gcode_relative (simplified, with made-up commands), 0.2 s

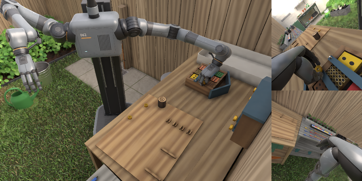R 452 -260 353, 0 1 -100, 94 34 0, 96, tips 17 -13 122, 29 106 123, 6 107 125, -18 107 121. L 248 666 98, -1 0 -100, -53 85 0, 22, tips 18 -26 123, 25 -64 125, 6 -66 124, -13 -42 57. Base. Camera 1196 234 946, -73 -1 -68, 3 100 -5

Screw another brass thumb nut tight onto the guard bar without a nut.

T2 G91 G1 X1.1 Y-0.9 Z-0.3 A0.1 B0.1 C23.6 S34.2
T2 M100 (thumb) -1.2 6.9 0.4
T2 M100 (index) 1.1 -7.9 0.3
T2 M100 (middle) 0.0 -5.0 0.2
T2 M100 (ring) -0.2 0.2 3.5
